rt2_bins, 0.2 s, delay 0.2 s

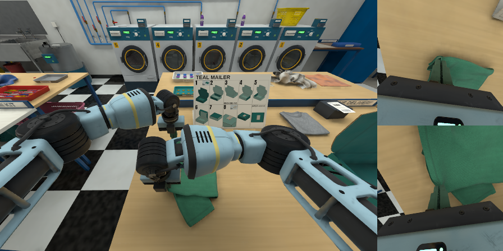R 384 76 55, 10 -4 -99, 0 -100 4, 3. L 604 69 58, 0 -4 -100, 0 -100 4, 2. Base. Head 0 42. Camera 192 0 513, 74 0 -67, 0 -100 0

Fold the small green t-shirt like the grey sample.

0 127 121 146 130 128 128 250 129 121 145 130 128 128 255 128 128 128 128 128
